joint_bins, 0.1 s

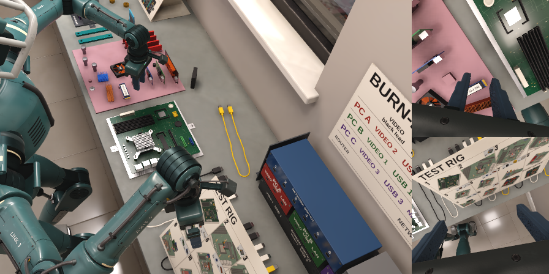R joints 121 65 -87 89 98 -113 28, 446 -401 362, 18 -1 -98, -4 -100 0, 110. L joints 78 57 -81 108 84 -91 15, 438 257 90, 0 0 -100, -59 -81 0, 31. Torso joints 321. Base. Camera 296 -757 1170, 23 55 -80, 96 -25 11

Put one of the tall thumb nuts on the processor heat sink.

128 128 128 128 128 128 128 255 125 138 130 120 128 131 130 72 128 128 128 128
